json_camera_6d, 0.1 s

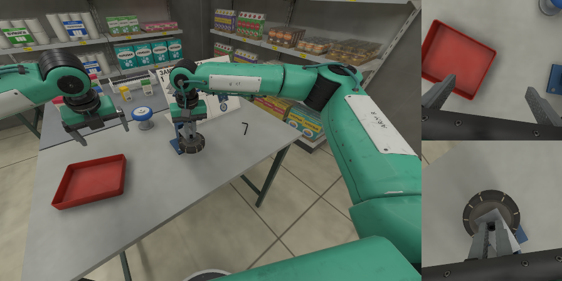R -72 -24 575, -1 73 68, -97 16 -19, 12. L -327 -20 494, -15 56 81, 83 -38 42, 110. Base. Camera 1375, 0 -73 -69
{"right": {"position": [-0.072, -0.024, 0.575], "rotation": [0.252, 0.660, -0.708, -0.968, 0.165, -0.191], "gripper": 0.012}, "left": {"position": [-0.327, -0.020, 0.494], "rotation": [-0.544, -0.736, 0.404, 0.825, -0.382, 0.416], "gripper": 0.110}, "base": [0.000, 0.000, 0.000]}

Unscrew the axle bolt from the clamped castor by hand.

{"right": {"position": [-0.071, -0.024, 0.574], "rotation": [0.670, 0.513, -0.536, -0.742, 0.450, -0.497], "gripper": 0.000}, "left": {"position": [-0.327, -0.020, 0.494], "rotation": [-0.543, -0.736, 0.403, 0.825, -0.381, 0.416], "gripper": 0.110}, "base": [0.000, 0.000, 0.000]}
